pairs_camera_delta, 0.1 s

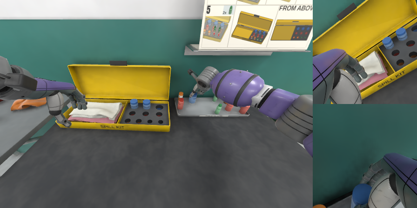R 235 -62 653, -26 52 81, 76 -40 50, 36, tips 15 21 124, 24 72 125, 7 72 126, -10 41 59. L -253 31 326, 0 79 62, -1 62 -79, 60, tips 15 -9 124, 21 -84 125, 4 -84 125, -13 -85 121. Base. Head 0 38. Camera 417, 0 -79 -62

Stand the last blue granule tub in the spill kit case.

R: position x=+0 y=-2 z=-2 grip=-15 thumb thumb_x=+1 thumb_y=+10 thumb_z=-2 index index_x=+0 index_y=-4 index_z=-1 middle middle_x=+0 middle_y=-6 middle_z=-1 ring ring_x=+0 ring_y=+1 ring_z=-2 | L: grip=+1 thumb thumb_x=+0 thumb_y=+0 thumb_z=+0 index index_x=+0 index_y=+0 index_z=+0 middle middle_x=+0 middle_y=+0 middle_z=+0 ring ring_x=+0 ring_y=+0 ring_z=+0
